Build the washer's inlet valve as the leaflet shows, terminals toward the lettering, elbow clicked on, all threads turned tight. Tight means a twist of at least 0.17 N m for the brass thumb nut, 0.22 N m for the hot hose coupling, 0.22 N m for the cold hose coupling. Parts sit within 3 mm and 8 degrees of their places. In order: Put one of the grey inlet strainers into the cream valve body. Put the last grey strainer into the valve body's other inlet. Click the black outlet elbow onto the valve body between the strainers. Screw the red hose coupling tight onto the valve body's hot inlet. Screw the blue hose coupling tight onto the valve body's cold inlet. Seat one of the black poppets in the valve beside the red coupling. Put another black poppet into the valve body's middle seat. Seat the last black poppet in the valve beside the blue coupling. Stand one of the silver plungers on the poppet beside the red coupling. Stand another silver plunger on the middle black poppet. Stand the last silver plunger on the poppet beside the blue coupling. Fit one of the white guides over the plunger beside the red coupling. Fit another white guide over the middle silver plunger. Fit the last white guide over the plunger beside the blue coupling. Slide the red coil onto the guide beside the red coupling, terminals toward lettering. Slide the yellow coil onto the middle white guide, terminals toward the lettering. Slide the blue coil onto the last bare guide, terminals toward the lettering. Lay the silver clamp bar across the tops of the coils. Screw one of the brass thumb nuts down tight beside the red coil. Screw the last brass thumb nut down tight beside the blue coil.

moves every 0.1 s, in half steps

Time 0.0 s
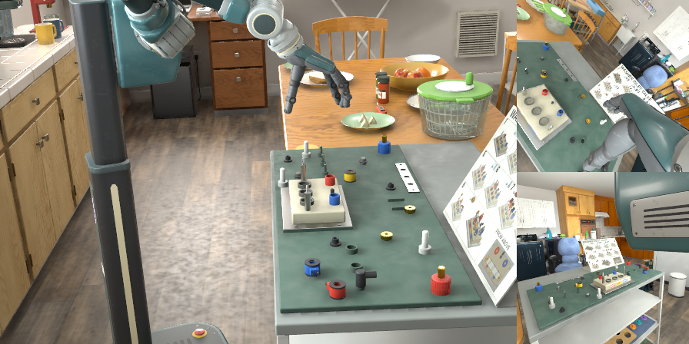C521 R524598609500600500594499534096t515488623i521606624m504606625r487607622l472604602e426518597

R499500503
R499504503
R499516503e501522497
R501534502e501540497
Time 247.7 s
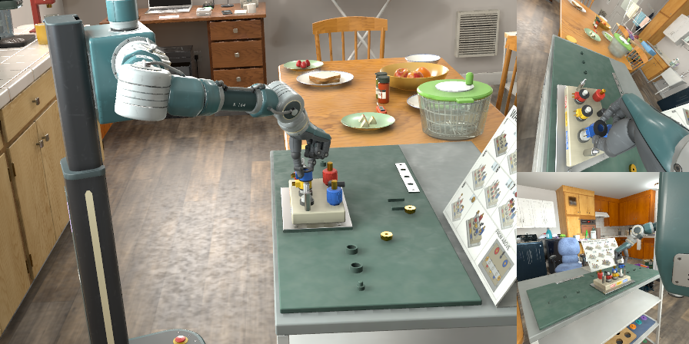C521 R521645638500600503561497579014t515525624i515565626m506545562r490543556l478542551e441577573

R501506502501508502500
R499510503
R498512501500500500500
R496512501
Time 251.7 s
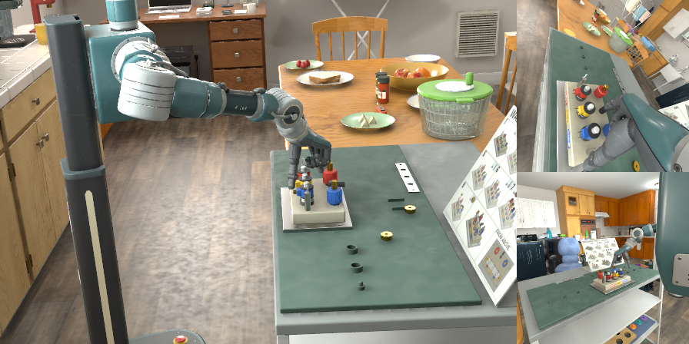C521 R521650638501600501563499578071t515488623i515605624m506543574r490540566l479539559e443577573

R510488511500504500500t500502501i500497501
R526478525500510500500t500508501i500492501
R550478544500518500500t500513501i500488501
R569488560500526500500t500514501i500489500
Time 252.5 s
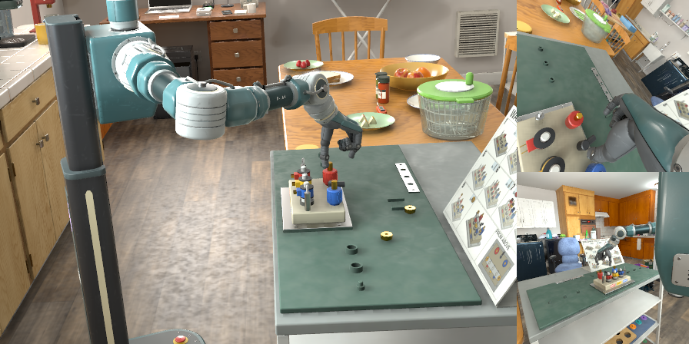C521 R544646657500600501583500556044t515504625i515582617m506543574r490540566l479539559e469591581

R587498575499532498500t500510486i501491491
R586500573497532499500t501511484i501496498
R583512572497534499500t501510488i501496500
R581524571499532498500t499500501i500497500
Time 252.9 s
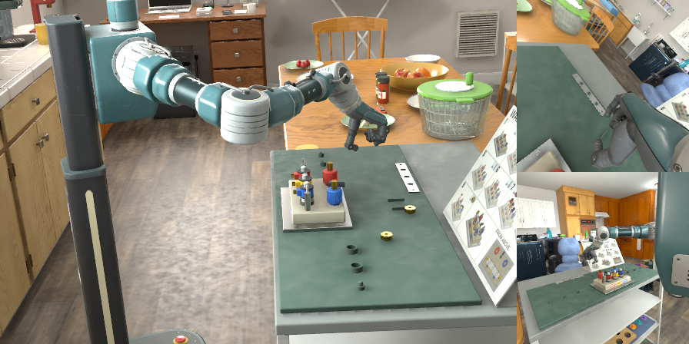C521 R562647673499600501594500535027t516516608i517574608m506543574r490540566l479539559e489599597

R575542566499530498500t499502502i501494499m500500498r500500498l500500499
R571556561499528498500t500502498i500499500m500500501r499500500l501500500
R571564560499528498500t501507495i500497499m500500499r500500499l500500499
R568566558499526498500t501509495i501495498m500500497r500500497l500500498e545532601
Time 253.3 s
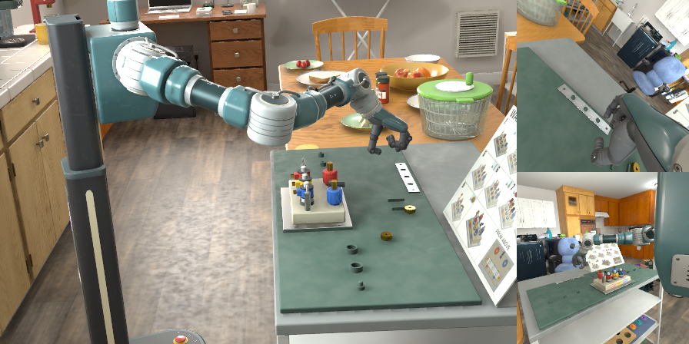C521 R578657686499600501599501514022t516520608i517571607m506543574r490540565l479539559e501607616

R561568552499524498500t501500499i500503500m500500501r500500501l500500501
R552566543499520496500t500498500
R529554528499514498500r500500502
R513534512499506498500
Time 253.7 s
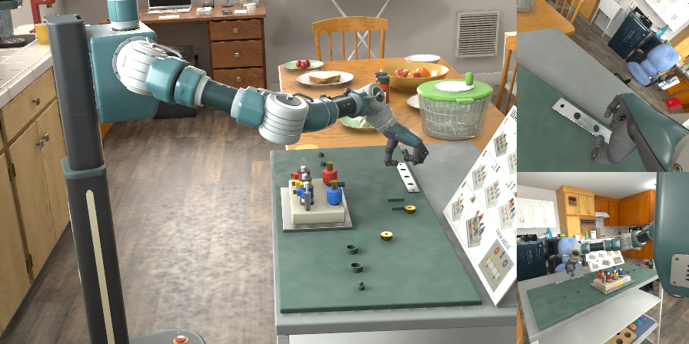C521 R589670695499600501600501500022t516521606i517573607m506543574r490540566l479539560e507613634

R502516499
hold
R496500501
hold
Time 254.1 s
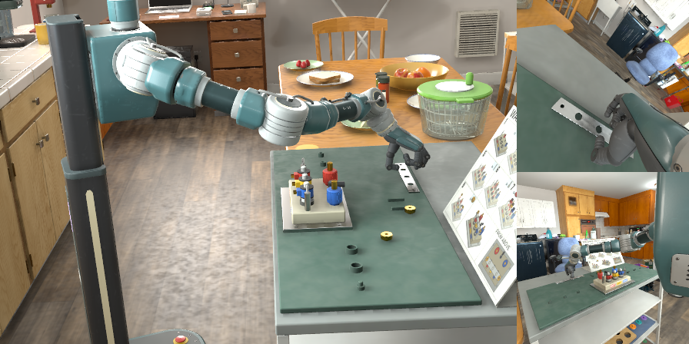C521 R590672695500600501600500499023t516521606i517573607m506543575r490540566l479539560e507614635

hold
hold
R498504501
R498510501
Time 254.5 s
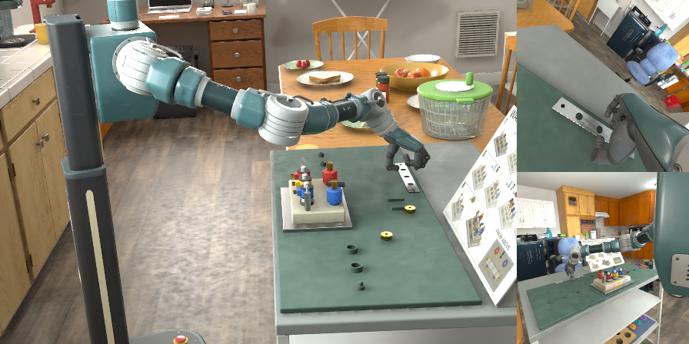C521 R590673695500600501600500499023t516521606i517573607m506543575r490540566l479539560e507614635

R498516501
R498516501
R497514499
R497510499
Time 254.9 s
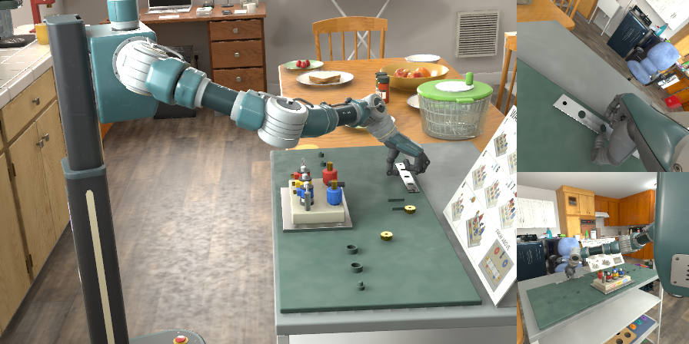C521 R590677695500600501600500499023t516521606i517573607m506543575r490540566l479539560e506615636

R496508501
R496506501
hold
R498500501
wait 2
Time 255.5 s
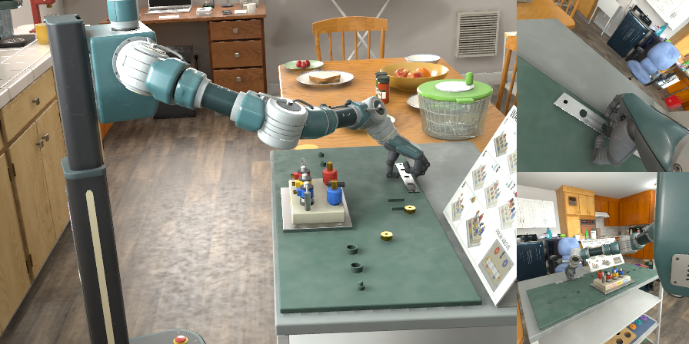C521 R590678695500600501600500499023t516521606i517573607m506543575r490540566l479539560e506616636

Rt501503500i500498500
Rt501505500i500495500
hold
Rt500503500i500496500
Ri501496501
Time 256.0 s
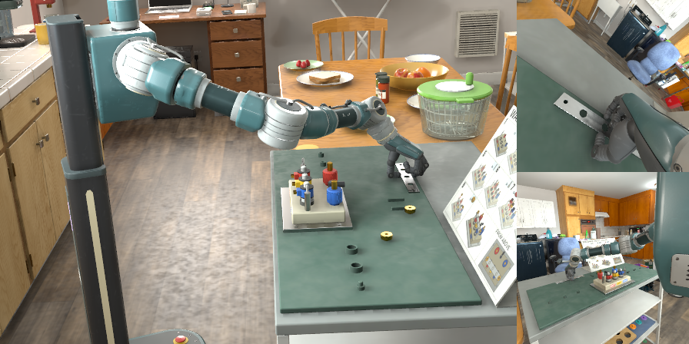C521 R590678695500600501600500499016t517525606i517569607m506543575r490540566l479539560e506616636

Rt500501500i500496501
Rt500502500i500495500
Rt500503500i500497500
Rt500501500i500499500
Rt500501499i500497499m500500499l500500499
Rt500503498i501495497m500500497r500501498l500500498
R496496501i501495498r500500497l501500497
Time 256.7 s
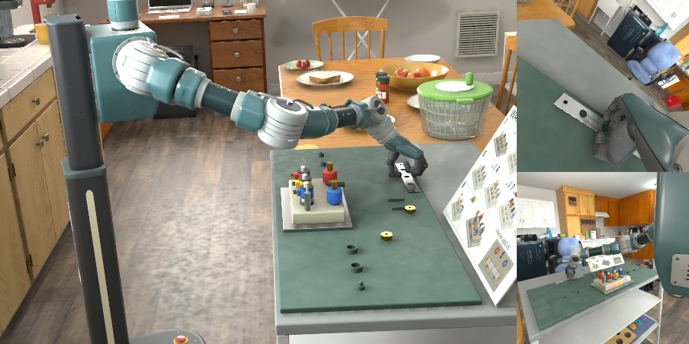C521 R590678695500600501600500499013t517527606i517566608m507543573r490540565l478539559e506616636

R496490501t500504499i501494498m500500497r500500497
R498482501t500505498m500500497r500500497l501501497
R498476501i501493497m500500497r500500497
R496472501t500506497i501492496m500500497r500500497l500500498
